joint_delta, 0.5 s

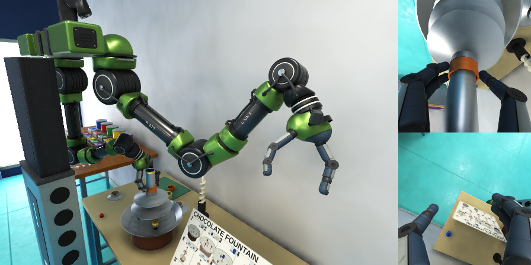R joints 75 52 92 -19 -108 147, 138 -827 593, -52 -4 -85, -38 91 19, 97, tips 0 -58 146, 12 56 147, -12 56 147. L joints -74 -8 123 -32 -81 -100, 235 -176 277, 0 -44 -90, 100 1 -1, 51, tips 0 34 145, 12 -35 146, -12 -34 147. Torso joints 725. Base. Camera -315 -952 810, 72 63 -28, 66 -75 2

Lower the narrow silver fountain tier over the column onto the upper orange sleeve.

R500500501500499500501t500499500i500501500m500501500 L568485562620498409516t500509500i500493500m500493500 B500500500
